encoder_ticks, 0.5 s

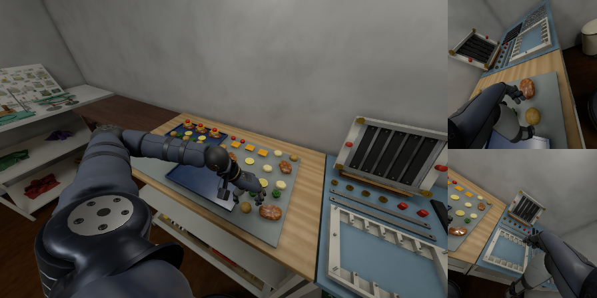R joints 130 51 -74 135 105 -102 86, 334 -152 369, 0 0 -100, 100 0 0, 96, tips 15 -12 123, 21 106 124, 4 106 125, -13 107 122, -28 104 102. L joints 66 74 -80 134 67 -49 15, 401 192 67, 0 0 -100, -66 75 0, 56, tips 15 -11 124, 24 -82 125, 6 -82 125, -10 -40 66, -21 -39 59. Torso joints 657. Base. Camera 115 56 559, 59 50 -63, 65 -76 0
3525,2624,1211,3583,3239,890,3027,96,15,-12,123,21,106,124,4,106,125,-13,107,122,-28,104,102,2794,2889,1137,3571,2808,1491,2216,56,15,-11,124,24,-82,125,6,-82,125,-10,-40,66,-21,-39,59,657,0,0,2048

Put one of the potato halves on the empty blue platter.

3525,2624,1211,3582,3239,890,3027,96,15,-12,123,21,106,124,4,106,125,-13,107,122,-28,104,102,2745,2878,1115,3549,2744,1534,2224,40,15,-19,124,23,-73,125,6,-73,125,-10,-41,66,-21,-39,59,657,0,0,2048
